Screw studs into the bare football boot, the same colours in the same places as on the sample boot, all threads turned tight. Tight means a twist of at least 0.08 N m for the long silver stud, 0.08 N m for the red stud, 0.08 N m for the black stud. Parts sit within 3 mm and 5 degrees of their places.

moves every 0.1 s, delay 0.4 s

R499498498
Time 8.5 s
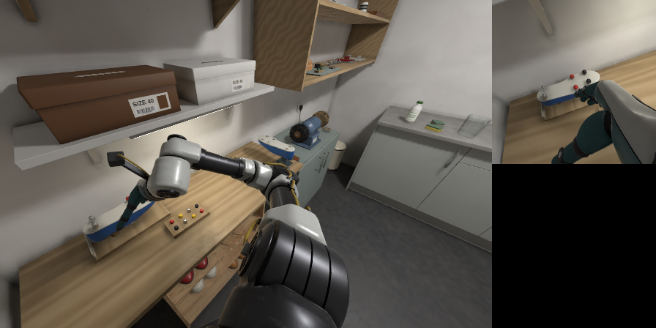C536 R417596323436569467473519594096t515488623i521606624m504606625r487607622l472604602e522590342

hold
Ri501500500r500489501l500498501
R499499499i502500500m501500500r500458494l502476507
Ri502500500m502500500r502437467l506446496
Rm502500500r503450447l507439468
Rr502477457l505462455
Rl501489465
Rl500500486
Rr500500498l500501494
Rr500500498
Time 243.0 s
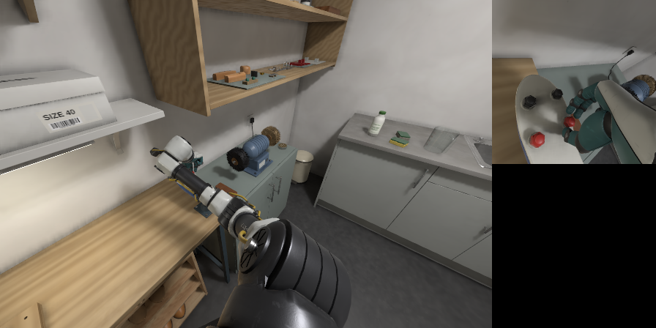C536 R436628403501600501479499598023t515528624i524565626m506566625r490540564l479539557e498610330

R500498500499455501500
R500498501499457502500
R501497501499458501500
R501497500500458501500
R499498498500470501500
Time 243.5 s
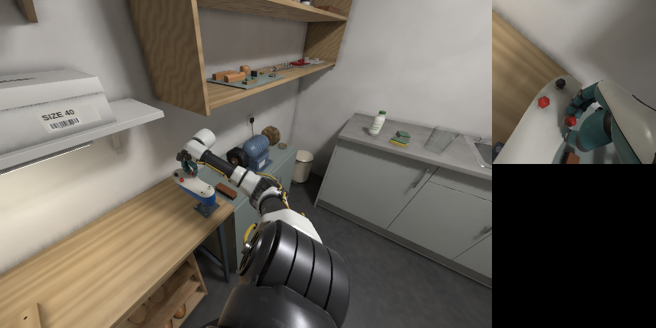C536 R435628402501600501410501544023t515528625i524565626m506566625r490540566l479539559e514598339

R499498497500485501500
hold
hold
hold
hold
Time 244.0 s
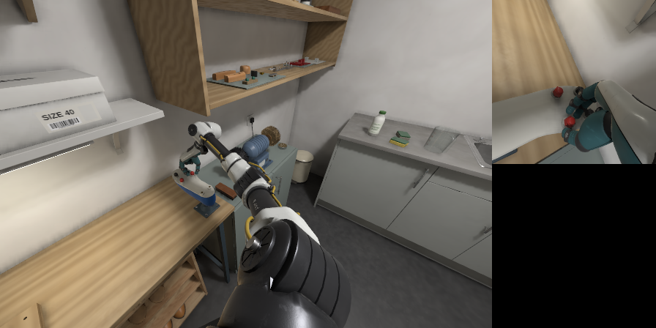C537 R435628402499600500401499489023t515528625i524565626m506566625r490540566l479539560e502592341

hold
hold
R500497498
hold
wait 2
R501498498500501500500t500506500i500494500m500495500
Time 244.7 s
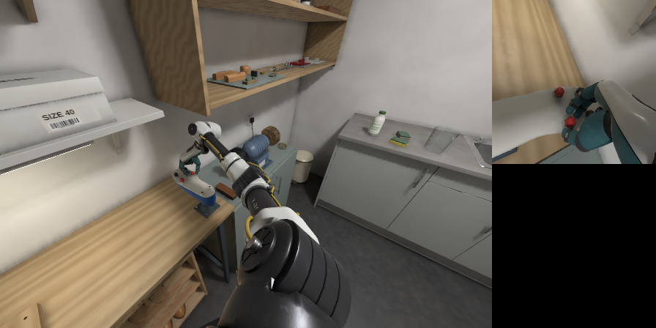C537 R435628402499600500401499489023t515528625i524565626m506566625r490540566l479539560e502592342

R501498498500502500500
R501498498500503500500t500506500i500493500m500495500
R501498498500506500500t500501499i500493499m500495500
R501499498500520499500i499493499m500495500
R501499499501534499500t500505498i499497499m500499499
R502498498501541500500t501512497i498497498m500498498r500500499l500500499
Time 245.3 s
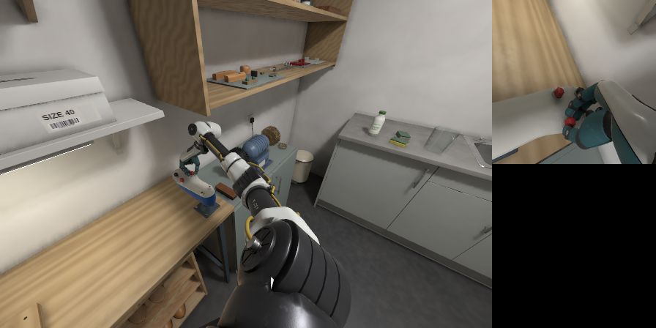C537 R435628402499600500400499491014t515532625i524560626m506561625r490540566l479539560e503592341

R502498498501542501500t502517495i498495497m499496497r500500497l501500497
R501498498500542501500t503516495i498492497m499493497
R500498499500547500500t503514496i498490497r500500497l501501497
R499498499500552500500r500500497l501500497
R500498499501555500500r500500497l500500498
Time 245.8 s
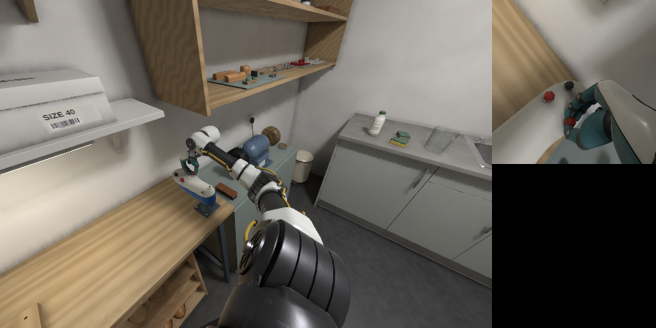C536 R436628402500600500410500544010t514535624i524559626m506561625r490540565l479539558e516597339

R500498499500555500500r500500497l500500498
R501498499500556499500
R501498499500556499500t501514496r500501497l500501498
R501498498500555498500
R501498498500553499500
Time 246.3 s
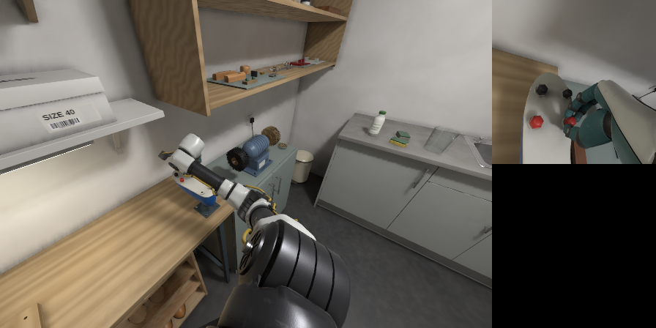C536 R436628402499600500479499598009t516535624i524558626m506559625r490540560l479539554e500610330

R501498498500546499500t501513496m500495498r499501499l500501499
R502498498501538499500l500501499
R502498498500532499500
R502498498500528499500r500501499l500501499
R502498498500517500500t500514495
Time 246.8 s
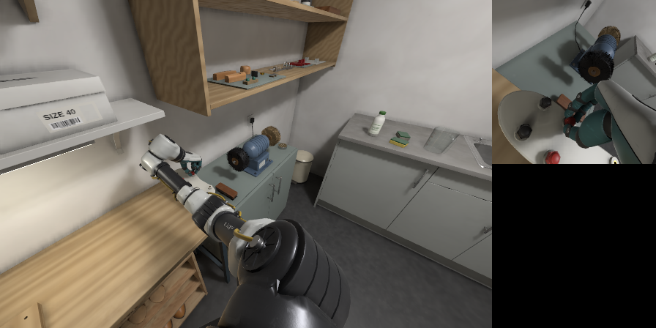C536 R436628403500600500566500575009t515535625i524558626m506559625r490541557l479540552e470602324

Rr500501499
hold
hold
R502498497500499500500t500510497i499494498m500496498
R502498497500497500500t500503499i500498499m500499499
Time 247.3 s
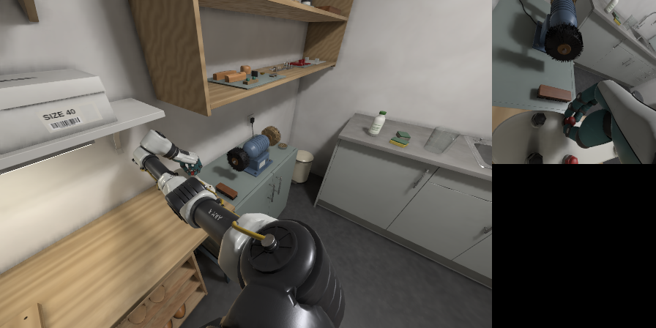C537 R436628403501600500590499544009t515535624i524558626m506559625r490542556l478542551e460588325

R502498497500496500500t500499500i500501500m500501500
R502498498500493500500t500497500i500503500m500503500
R501498498500483500500t499495500i499506500m500506500r500500501
R501498498500472500500t499494500i499507499m500507500r500498503l500499501
R502498499500466500500t500497500m500503500r500498506l501498505
R501498500499459501500t500499500i500502500r500499504l500498504
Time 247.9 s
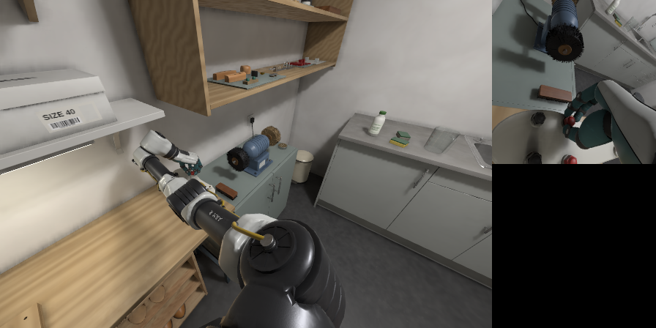C537 R436628402501600501587499549013t516532625i525560626m506560625r490542556l478542551e461591324

R501499499499451501500r500500503l501499506
R501498499500446500500i500499500r500500502
R500498498501445500500r500500502l501499504
R500497498500445501500r500500502l500500502
R500498498499445501500r500500502l500500501
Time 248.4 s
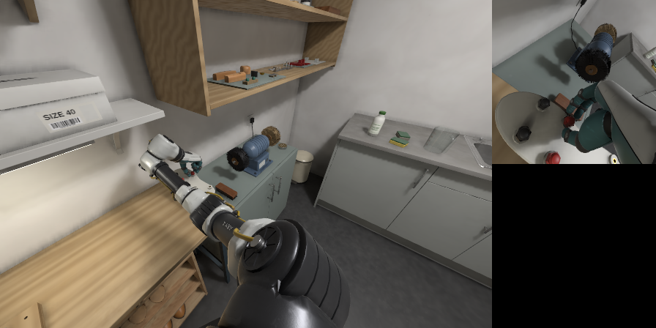C536 R436628403500600500540500592023t515528624i524566626m506565625r490541561l478540556e479608325

R500497499499445501500r500500502
R499498498499446501500r500500502
R500497499500450501500
R500497499499455502500
R500497500499457502500
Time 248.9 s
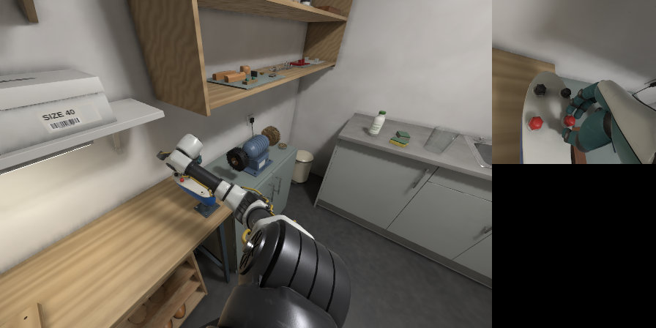C536 R436628402501600500447500585023t515528625i524566625m506565625r490540565l479539559e508606334

R500497500499458501500
R500498500500458500500
R499498498500466501500
R499498497500482501500
hold
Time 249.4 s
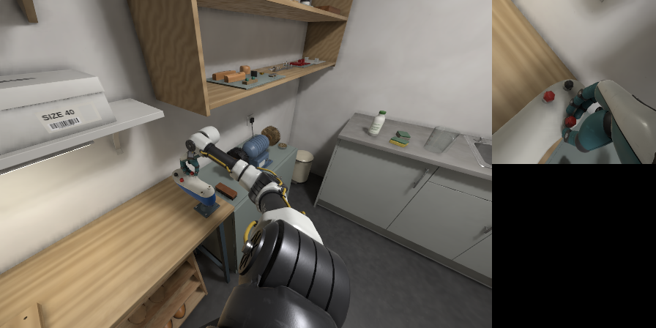C536 R436628402500600500402500520023t515528625i524566625m506565625r490540566l479539559e511595341

R502497498500499500500
hold
hold
R500499499500502500500t500505500i500495500m501496500
R500499499500503500500
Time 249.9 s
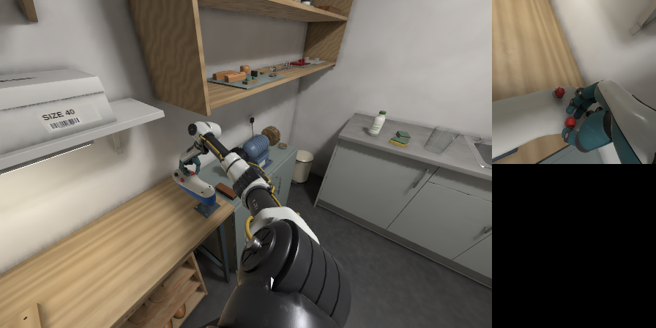C537 R436628402499600500401499488023t515528625i524566625m506565625r490540566l479539559e502592342

R501498498500503500500t500505500i500495500m500496500
R501497498500506500500t500500499i500495500m500496500
R501498499500520499500i500495500m500496500
R501498499500534499500i500495500m500496500
R501498498501541500500i499499500m499500500
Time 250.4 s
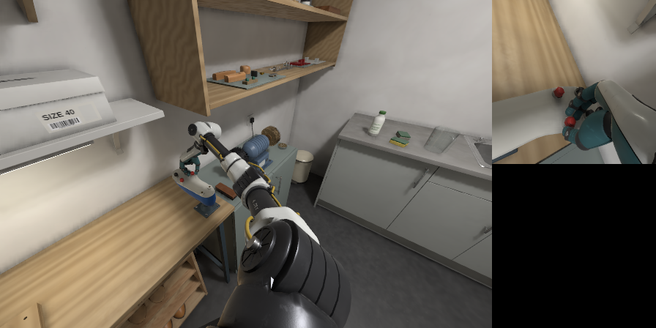C537 R435628402499600500400499491015t515531625i524561625m507561625r490540566l479539559e503592341

R501498498501542501500t501506499i499498499m500498499r500500499
R501499498501542501500t501511497i498495497m500495497r500500497l500500497
R500499499500547500500t501514496i498493497m500493496l501500497
R500499499500552500500t501511497r500500497
R500498499500555500500m499492497r500500497l501501498
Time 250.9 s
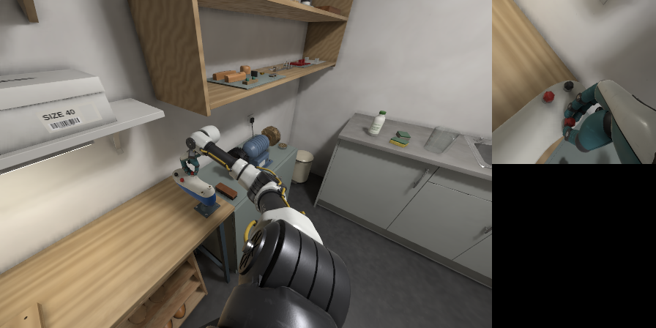C536 R436628403500600500410500544013t515532624i524558626m506560626r490540566l479539559e515597339

R501498499501555500500l500500498
R501498499500556499500t501511497m499493498r500500497l500500498
R501498499500556499500r500500497l500500498
R502498498500555499500
R502499498500553499500t500512496i499494498r500501497l500501498
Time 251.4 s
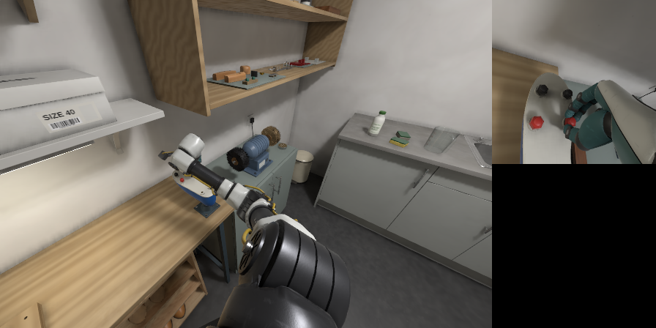C536 R435628403499600500479500598010t516534623i523557625m506559625r490540561l479540555e499610330

R502498498500547498500
R502498497500538498500
R502499498500533499500r499501499l500501499
R502499498500528500500
R502499497500517500500
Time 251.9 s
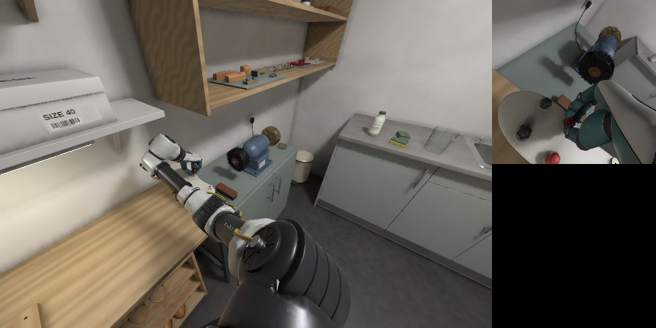C536 R436628403500600500566500575009t516534624i523557625m506559625r490541557l479541552e470602324

R502499497500506500500m500494497r500502499
hold
hold
Rt499508497i499495498m500496498
R502498497499497501500t500502500i500499500m500499500r500499500
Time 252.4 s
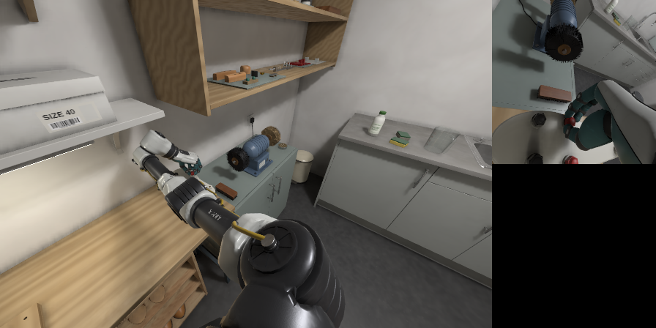C537 R436628402501600501589499545009t516534624i523557625m506559625r490542556l478542551e460588325

R502498497499496501500t500499500i500501500m500501500
R502499498500493500500t500496500i500503500m500503500
R502499498500483500500t499496500i500504500m500504500
R502499499500472500500m500503500
R502498499500466500500t499500500
R501498500500459500500i499503500m500501500r500499502l500499501
R501499499499451500500t500499501m500501500r500499504
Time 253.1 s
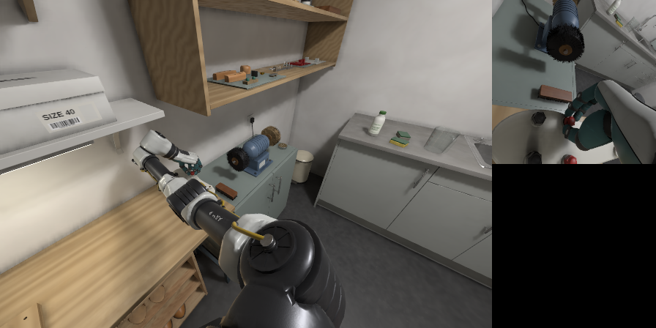C537 R436628402501600501586499551015t516531624i524560626m506562625r490542556l478542551e463594324

R501499499500446500500i500502500r500497504l501498505
R501498499500445501500r500499506l501499504
R500497499500444501500
R500497499499445501500r500501503l500500502
R500497498499446501500r500500502
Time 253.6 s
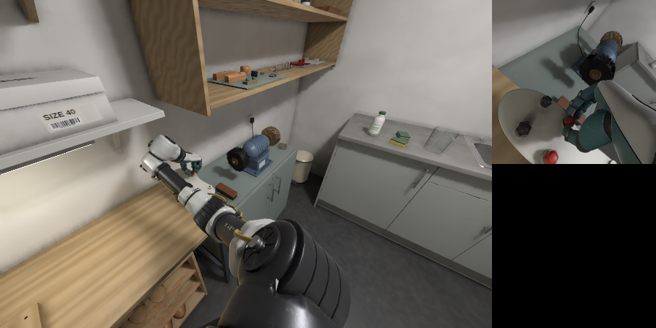C536 R436628403501600500531499595021t515529624i523565626m506565626r490541559l478541552e484610325

R500497498499447501500r500500502l500500502
R500497499499449501500r500500502
R500497500499454501500l500500502
R500497500499456502500
R500498500499458501500
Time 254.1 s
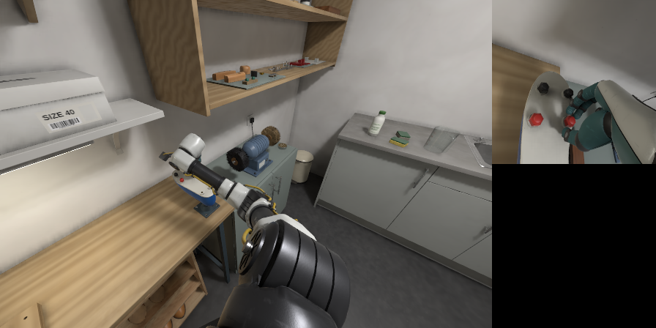C536 R436628402501600501439500580022t515529625i524565626m506565626r490540564l478540557e512603336

R500498500500458501500
R499498498500467501500
R500497498500482501500
hold
hold
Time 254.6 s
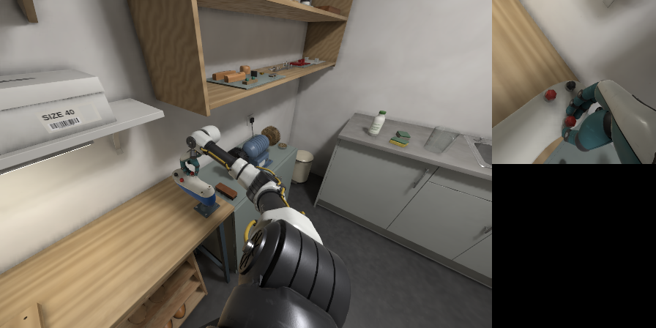C536 R436628403500600500401500512022t515529625i524565626m506565626r490540566l478539559e507594341

hold
hold
hold
R500498498500501500500t500506500i500494500m500495500
R500498498500502500500
